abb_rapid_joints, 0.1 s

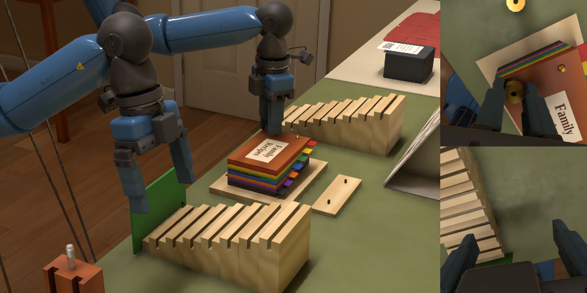R joints 3 -1 124 -5 -110 18, 449 -251 994, 22 -10 -97, -39 -92 0, 94. L joints -3 18 84 0 -103 -140, 546 190 909, -1 0 -100, 59 -80 0, 24. Torso joints 768. Base. Camera 711 -1056 1476, -19 88 -44, 98 21 -1
T_ROB_R: MoveAbsJ [2.6,-0.6,123.6,-5.2,-109.7,18.3], vmax, fine, tool0;
T_ROB_R: g_MoveTo 94.0;
T_ROB_L: MoveAbsJ [-3.2,18.4,84.2,-0.1,-102.8,-140.4], vmax, fine, tool0;
T_ROB_L: g_MoveTo 24.3;
Set_torso [767.8];
Set_base [0.0,0.0,0.0];

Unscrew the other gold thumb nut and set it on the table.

T_ROB_L: MoveAbsJ [-3.2,18.4,84.1,-0.1,-102.8,-138.4], vmax, fine, tool0;
T_ROB_L: g_MoveTo 17.3;
